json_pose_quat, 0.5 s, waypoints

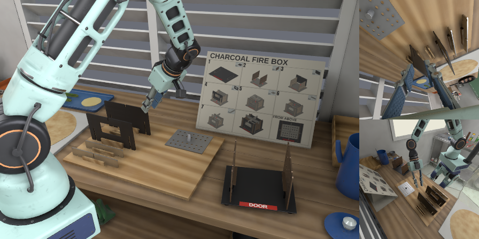R 498 220 986, -6 56 -82, -100 -8 2, 30. Base. Camera -77 -544 1482, 58 63 -51, 72 -69 -4
{"arm": {"position": [0.498, 0.220, 0.986], "rotation": [0.195, -0.700, 0.650, 0.223], "gripper": 0.030}, "base": [0.000, 0.000, 0.000]}

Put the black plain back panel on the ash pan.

{"arm": {"position": [0.493, 0.315, 0.980], "rotation": [0.167, -0.781, 0.547, 0.251]}}
